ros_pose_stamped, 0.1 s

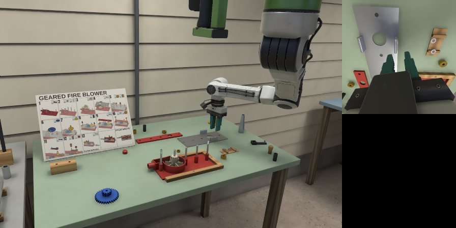R 831 -175 87, 0 0 -100, -97 -23 0, 26. Base. Camera -209 624 609, 84 -43 -33, -45 -89 4
pose: {position: {x: 0.8312, y: -0.1746, z: 0.0874}, orientation: {x: 0.785, y: -0.620, z: 0.002, w: 0.001}}
gripper: {position: 0.0264}
base: {forward: 0.0000, left: 0.0000, turn_left: 0.000}

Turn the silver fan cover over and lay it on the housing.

pose: {position: {x: 0.8388, y: -0.1712, z: 0.0750}, orientation: {x: 0.736, y: -0.676, z: 0.001, w: 0.001}}
base: {forward: 0.0000, left: -0.0002, turn_left: 0.000}
